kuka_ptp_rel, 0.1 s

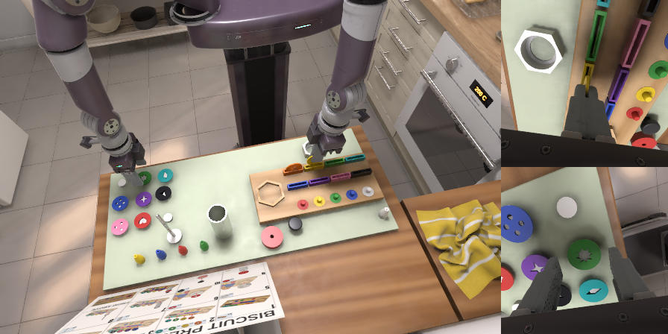R joints 44 50 32 90 1 9 -128, 321 -441 57, 1 0 -100, -99 13 -1, 58. L joints -16 41 37 89 40 13 -113, 408 51 94, 0 -15 -99, 100 -1 0, 2. Torso joints 889. Base. Camera 824 -169 776, -53 5 -85, 19 98 -6

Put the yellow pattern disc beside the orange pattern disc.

R: PTP_REL {A1 -0.12, A2 1.58, A3 0.28, A4 -1.04, A5 -0.93, A6 -1.18, A7 1.04}
L: PTP_REL {A1 -0.05, A2 0.66, A3 0.92, A4 -1.29, A5 0.87, A6 -0.23, A7 -0.84}
L: GRIP(0.0)
